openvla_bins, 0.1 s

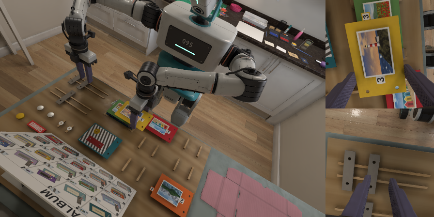R -382 -152 783, -23 58 78, 86 50 -12, 36. L -101 40 701, -22 58 79, 46 -65 61, 95. Camera 684, 23 -58 -78

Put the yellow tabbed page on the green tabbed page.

124 127 131 128 128 128 72 118 120 132 128 128 128 170
